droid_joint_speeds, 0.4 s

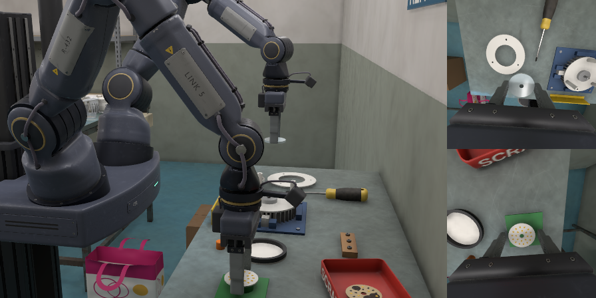R joints 9 36 -7 106 -27 35 9, 442 -300 24, 1 0 -100, -2 -100 0, 68. L joints 2 25 5 102 -27 56 18, 453 230 142, 0 0 -100, -1 -100 0, 55. Torso joints 504. Base. Camera 543 -1013 415, -17 95 -24, 98 18 0

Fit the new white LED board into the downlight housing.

[0.00, 0.00, 0.00, 0.00, 0.00, 0.00, 0.00, 0.49, 0.00, 0.00, 0.00, 0.00, 0.00, 0.00, 0.00, 0.55, 0.000, 0.000, 0.000, 0.000]
